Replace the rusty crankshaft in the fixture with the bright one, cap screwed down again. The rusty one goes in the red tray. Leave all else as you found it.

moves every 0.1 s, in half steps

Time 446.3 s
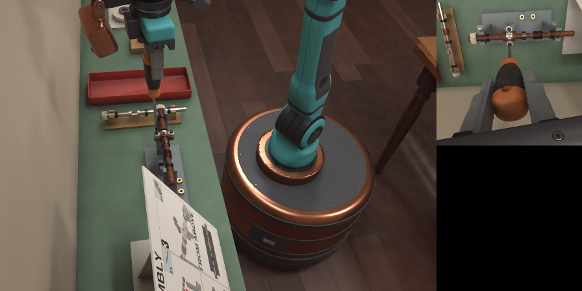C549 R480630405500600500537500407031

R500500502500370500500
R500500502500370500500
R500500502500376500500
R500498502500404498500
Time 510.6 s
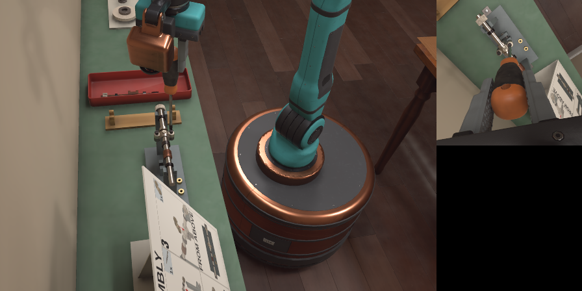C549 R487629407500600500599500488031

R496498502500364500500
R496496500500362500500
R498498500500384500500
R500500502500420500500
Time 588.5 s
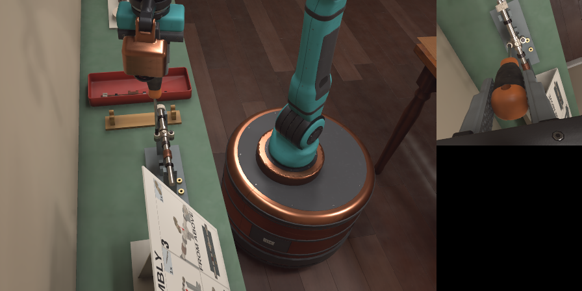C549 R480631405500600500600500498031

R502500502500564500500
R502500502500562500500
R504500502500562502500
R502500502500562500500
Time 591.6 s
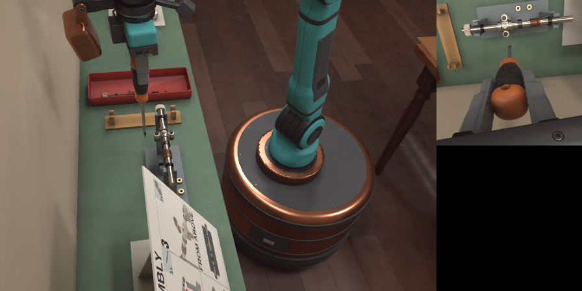C549 R473632402501600500527499404031

R465540484500580500500
R465540486500580500500
R465540486500580500500
R465540486500580502500
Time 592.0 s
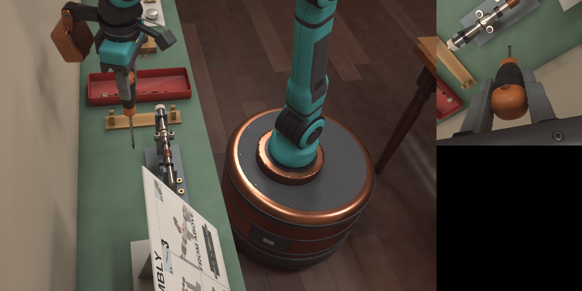C549 R468639399501600500485500401031

R463540486500580500500
R463540486500580500500
R463540486500580500500
R465540486500580500500
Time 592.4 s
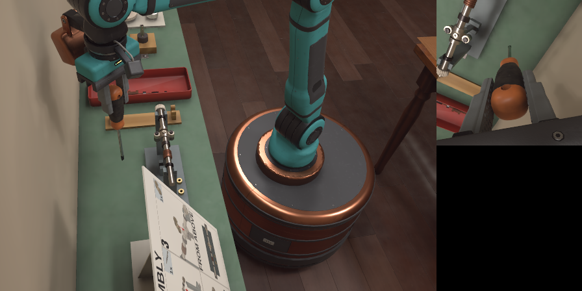C549 R461646396500600499441500419031

R465542486500578500500
R465546486504578502500
R468562492514570507500
R472578495527560511500
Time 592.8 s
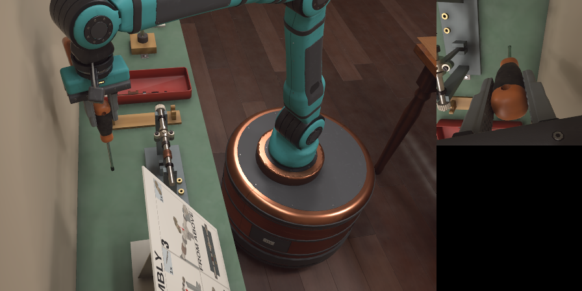C549 R454655393499600502409500459031

R482582503535538512500
R490572506535520512500
R500552502
R504534492
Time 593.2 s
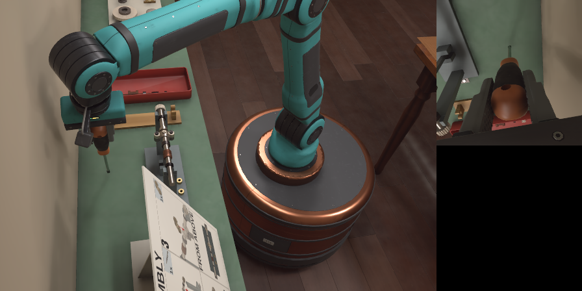C549 R452668393495598520403500475031

R509522478498500498500
R510520461490500497500
R515528443484500495500
R517538433478500493500
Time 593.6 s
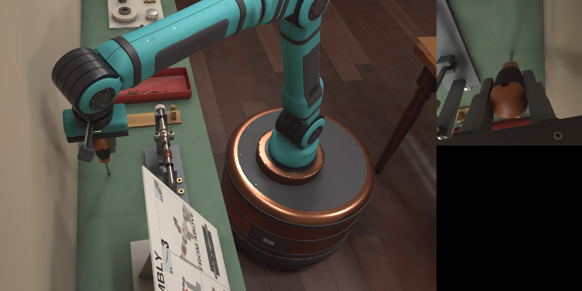C549 R453672387495598519403500475032

R518550427474500493500
R518562425472500491500
R518574427470500492500
R518588427465500490500
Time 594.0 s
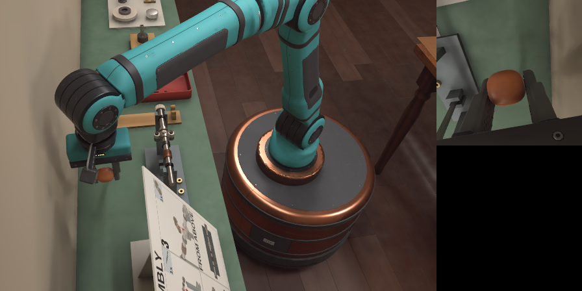C549 R456679376498600509403500475032

R517596435461500490500
R515596443460500492500
R514592455464500492500
R512588463470500494500
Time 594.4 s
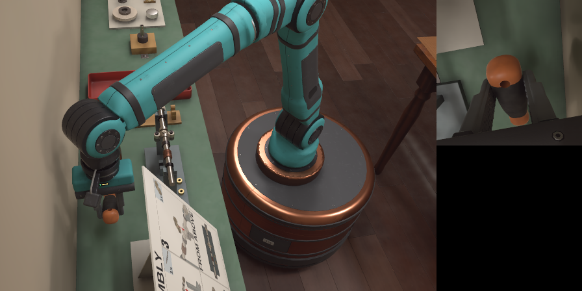C549 R459697364503599487403500475032

R507574478478500495500
R505560486484502497500
R504538494
R502526498494500498516
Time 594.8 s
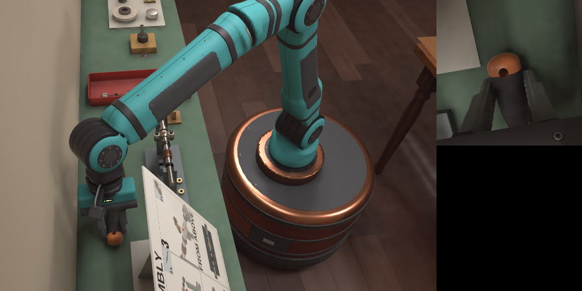C549 R460708361506597478403500476031

hold
hold
hold
hold
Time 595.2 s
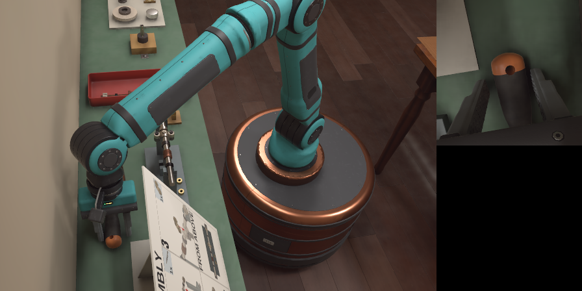C549 R460710360506597476403500475048

hold
hold
R500478506
R499456510
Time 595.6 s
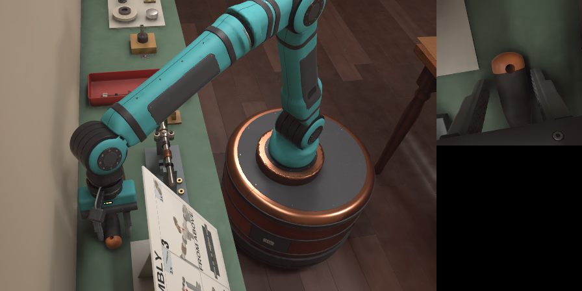C549 R460709361506597476403500475048

R499424516
R501398518
R505378518
R509364514
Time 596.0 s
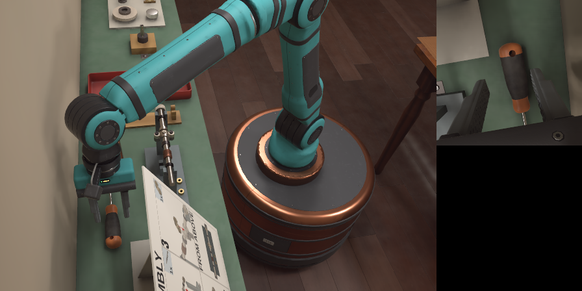C549 R460692363506597476403500475048

R512360507
R514360505
R514368503
R512382505
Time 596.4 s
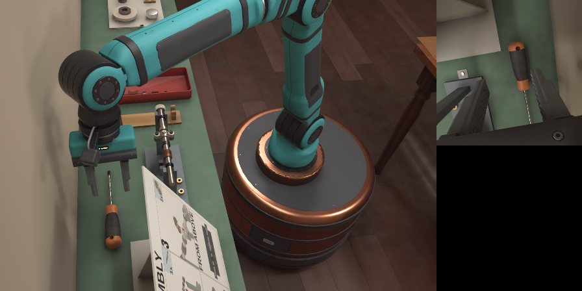C549 R462669364506597476403500475048

R510410503
R506436504
R504464502
hold
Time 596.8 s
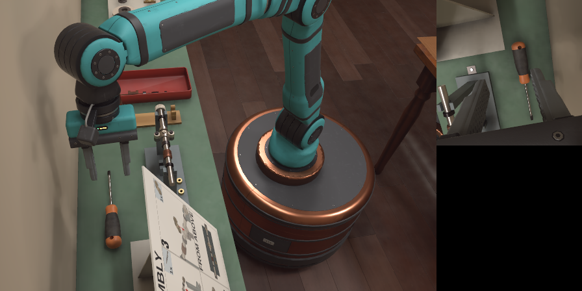C549 R463659364506597476403500475048

hold
hold
hold
hold
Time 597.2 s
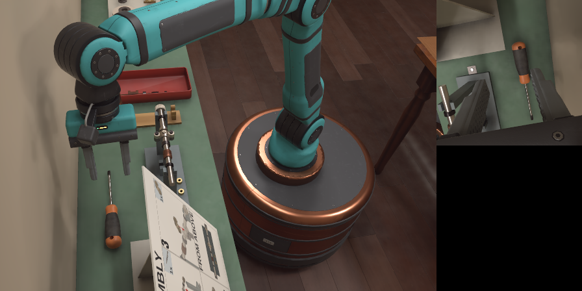C549 R463659364506597476403500475048

hold
hold
hold
hold
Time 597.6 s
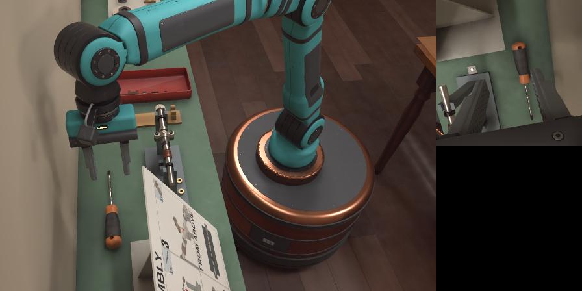C549 R463659364506597476403500475048

done
